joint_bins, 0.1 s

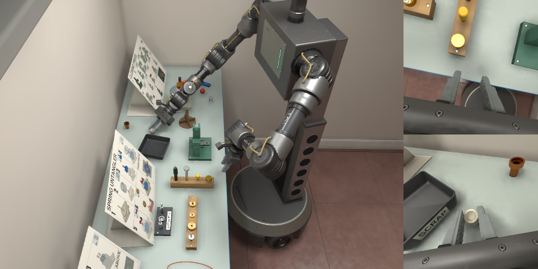R joints 27 23 -53 66 -2 -19 -136, 656 -189 25, 77 28 -57, 35 -94 0, 24. L joints 57 39 -99 122 -63 -55 144, 389 204 94, 34 -9 -94, -27 -96 0, 36. Torso joints 856. Base. Camera 788 1246 1404, -19 -68 -71, -96 26 1

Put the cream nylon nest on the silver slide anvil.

126 131 128 141 129 119 129 0 128 128 128 128 128 128 128 82 128 128 128 128
